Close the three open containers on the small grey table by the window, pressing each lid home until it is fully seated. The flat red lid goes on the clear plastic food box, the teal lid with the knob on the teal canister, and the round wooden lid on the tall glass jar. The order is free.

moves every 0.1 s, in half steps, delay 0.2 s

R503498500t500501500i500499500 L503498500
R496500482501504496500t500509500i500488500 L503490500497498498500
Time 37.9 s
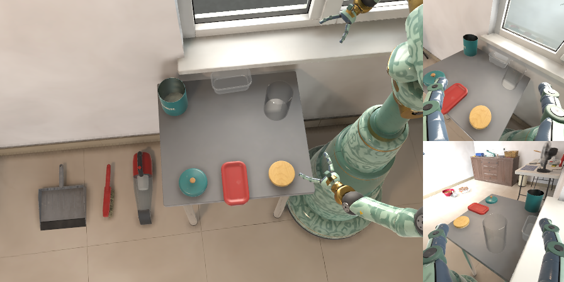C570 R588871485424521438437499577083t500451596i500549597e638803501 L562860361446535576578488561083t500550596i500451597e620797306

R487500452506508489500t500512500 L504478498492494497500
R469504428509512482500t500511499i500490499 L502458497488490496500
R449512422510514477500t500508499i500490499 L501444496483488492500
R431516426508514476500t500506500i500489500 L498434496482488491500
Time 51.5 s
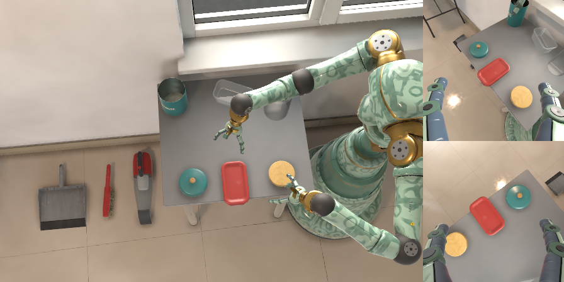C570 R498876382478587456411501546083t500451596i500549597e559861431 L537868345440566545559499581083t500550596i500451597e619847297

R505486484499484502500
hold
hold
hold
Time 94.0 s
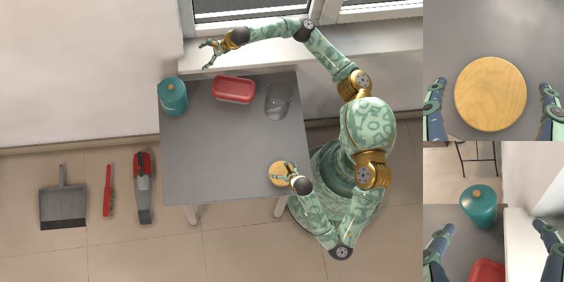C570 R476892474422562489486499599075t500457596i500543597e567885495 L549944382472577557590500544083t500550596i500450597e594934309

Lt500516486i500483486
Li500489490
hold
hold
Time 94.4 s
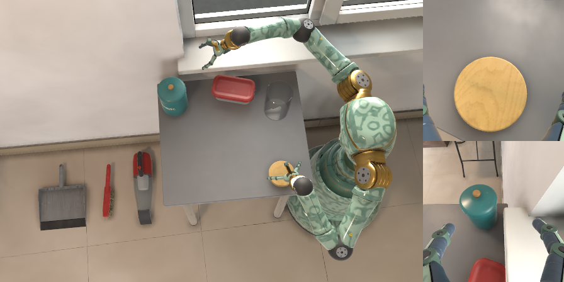C570 R476892474422562489486499599075t500457596i500543597e567885495 L549944382472577557590500544083t500571582i500430583e594934309

hold
L500518500t500490509i500511509
L500534500497500500500t500498502i500503503
L500542500t500499500i500503502
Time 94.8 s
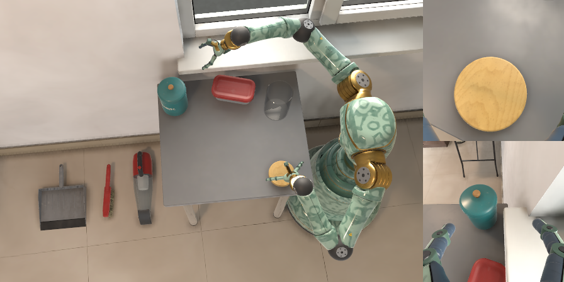C570 R476892474422562489486499599075t500457596i500543597e567885495 L549944382472577557590500544083t500573580i500427580e594934309

L500542500t500499500i500504503
L500534500t500497502
L503524500t500495504i500505503
L503514500t500497503i500500499
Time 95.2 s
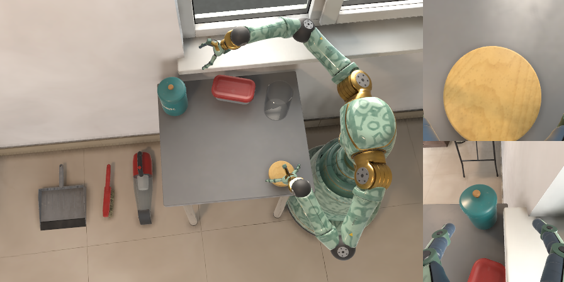C570 R476892474422562489486499599075t500457596i500543597e567885495 L548953382472578556590500544083t500568583i500434586e597937310

Lt500497503i500504503
Lt500498502i500500501
Lt500498501i500506504
Lt500495503
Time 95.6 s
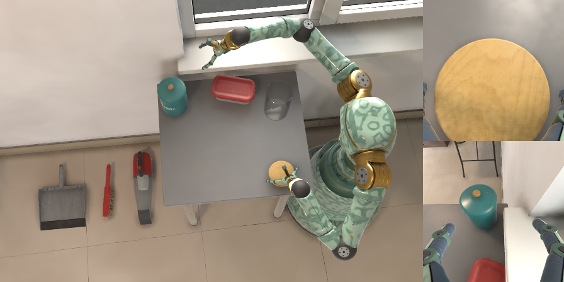C570 R476892474422562489486499599075t500457596i500543597e567885495 L548956382472578556590500544083t500564587i500438588e598938310

Lt500495503i500507504
Lt500495503
Lt500496503i500504503
Lt500496503i500504503
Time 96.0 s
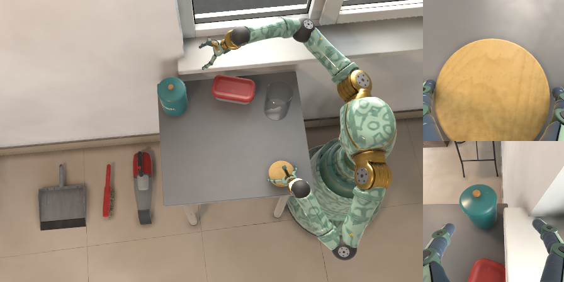C570 R476892474422562489486499599075t500457596i500543597e567885495 L548956382472578556590500544083t500559590i500443592e598938310

Lt500496503i500504503
Lt500498501i500505502
Lt500494502i500513504
Lt500490504i500520506
Lt500490504i500518505
Lt500488505i500517505
hold
Lt500489505
hold
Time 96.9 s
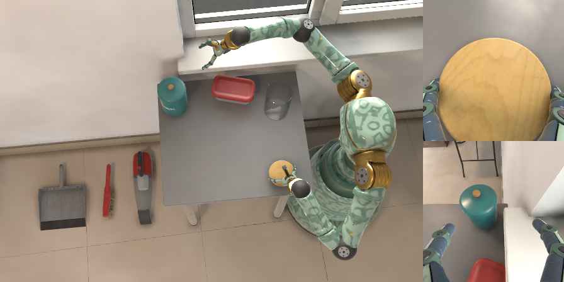C570 R476892474422562489486499599075t500457596i500543597e567885495 L548955382472578556590500544083t500556593i500448595e598938310

hold
L500494503
L498486509
L496476515
L495468519
L495456526
L497446533500498500500
